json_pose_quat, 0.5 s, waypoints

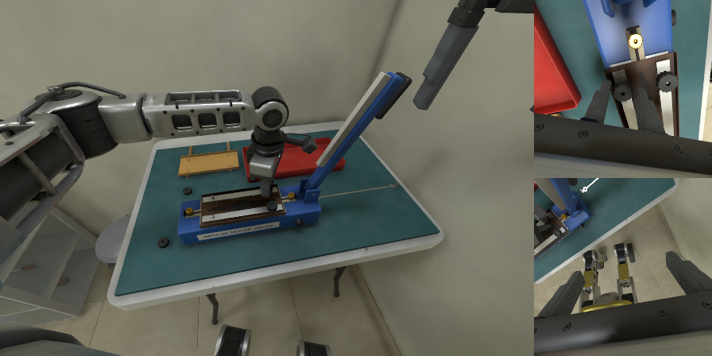R 358 -184 397, 0 0 -100, 0 -100 0, 110. L 447 63 110, 0 0 -100, -99 13 0, 33. Base. Head 9 47. Camera 119 13 495, 67 11 -73, 16 -99 0
{"right": {"position": [0.358, -0.184, 0.397], "rotation": [0.000, 1.000, 0.000, 0.000], "gripper": 0.110}, "left": {"position": [0.447, 0.063, 0.110], "rotation": [0.000, -0.660, 0.751, 0.001], "gripper": 0.033}, "base": [0.000, 0.000, 0.000], "head": [0.159, 0.818]}

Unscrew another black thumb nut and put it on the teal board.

{"left": {"position": [0.448, 0.063, 0.111], "rotation": [0.001, -0.151, 0.989, 0.001]}, "head": [0.157, 0.816]}
